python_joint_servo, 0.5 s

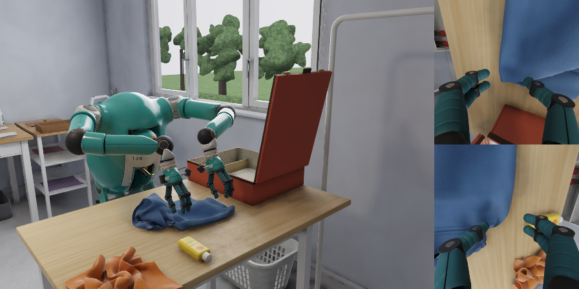R joints 95 52 -71 90 -112 75 -120, 625 -144 82, 36 0 -93, 93 1 36, 59, tips 0 -39 146, 12 37 146, -12 37 147. L joints 104 39 -80 80 -109 73 -112, 634 53 87, 37 1 -93, -93 0 -37, 58, tips 0 38 145, 12 -37 147, -12 -37 147. Torso joints 425. Base. Camera 1625 -822 624, -73 63 -25, 65 76 -1
right.servo_j([1.652, 0.908, -1.236, 1.563, -1.961, 1.317, -2.087])
right.gripper.move(0.059)
right.move_thumb(0.000, -0.039, 0.146)
right.move_index(0.012, 0.037, 0.146)
right.move_middle(-0.012, 0.037, 0.147)
left.servo_j([1.824, 0.684, -1.402, 1.396, -1.908, 1.282, -1.959])
left.gripper.move(0.058)
left.move_thumb(0.000, 0.038, 0.145)
left.move_index(0.012, -0.037, 0.147)
left.move_middle(-0.012, -0.037, 0.147)
torso.move(0.425)
base.move(0.000, 0.000, 0.000)

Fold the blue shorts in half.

right.servo_j([1.715, 0.997, -1.178, 1.650, -1.817, 1.464, -2.032])
right.gripper.move(0.060)
right.move_thumb(0.000, -0.039, 0.145)
right.move_index(0.012, 0.038, 0.146)
right.move_middle(-0.012, 0.038, 0.147)
left.servo_j([1.866, 0.742, -1.359, 1.541, -1.776, 1.390, -1.992])
left.gripper.move(0.059)
left.move_thumb(0.000, 0.039, 0.145)
left.move_index(0.012, -0.038, 0.147)
left.move_middle(-0.012, -0.038, 0.147)
